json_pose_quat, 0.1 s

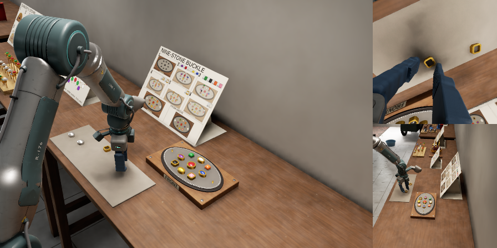R 559 218 44, 13 11 -99, 77 61 17, 35. Base. Camera -77 -452 785, 71 46 -54, 58 -81 7
{"arm": {"position": [0.559, 0.218, 0.044], "rotation": [0.037, 0.434, 0.897, 0.078], "gripper": 0.035}, "base": [0.000, 0.000, 0.000]}

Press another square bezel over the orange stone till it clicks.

{"arm": {"position": [0.560, 0.223, 0.034], "rotation": [0.037, 0.430, 0.899, 0.077]}}
